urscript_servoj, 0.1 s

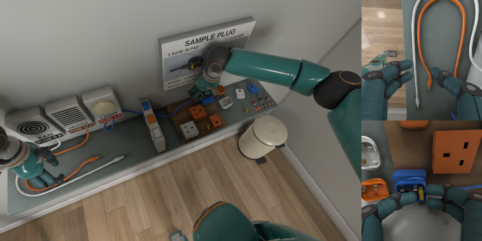R joints 83 46 -73 77 79 -77 -46, 583 -171 47, 17 -1 -99, -9 100 -2, 13, tips 0 -16 129, 12 14 130, -12 14 130. L joints 114 81 -124 100 -70 61 33, 445 376 88, 0 0 -100, 100 5 0, 30, tips 0 24 146, 12 -23 147, -12 -23 147. Torso joints 483. Base. Camera 212 94 633, 43 -21 -88, -35 -93 5
servoj([1.4539, 0.7985, -1.2801, 1.3405, 1.3773, -1.3502, -0.7986]) # right
rq_move(229) # right
set_thumb([0.000, -0.016, 0.129]) # right
set_index([0.012, 0.014, 0.130]) # right
set_middle([-0.012, 0.014, 0.130]) # right
servoj([1.9856, 1.4054, -2.1583, 1.7518, -1.2262, 1.0578, 0.5758]) # left
rq_move(195) # left
set_thumb([0.000, 0.024, 0.146]) # left
set_index([0.012, -0.023, 0.147]) # left
set_middle([-0.012, -0.023, 0.147]) # left
set_torso([0.483])
set_base([0.000, 0.000, 0.0000])

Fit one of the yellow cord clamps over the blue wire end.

servoj([1.4545, 0.7997, -1.2803, 1.3421, 1.3768, -1.3511, -0.7973]) # right
rq_move(239) # right
set_thumb([0.000, -0.011, 0.129]) # right
set_index([0.012, 0.010, 0.130]) # right
set_middle([-0.012, 0.010, 0.130]) # right
rq_move(194) # left
